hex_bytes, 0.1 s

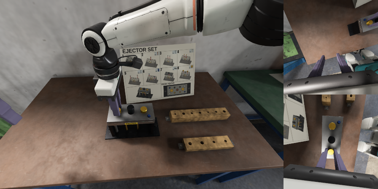R -95 354 274, 0 100 0, -2 0 -100, 26. L -357 248 165, 0 100 0, 100 0 -9, 50. Base. Camera 507, 0 71 71, 100 0 0

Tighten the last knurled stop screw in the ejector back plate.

8018027F4800800800DEF8008008008008008009A7800800800
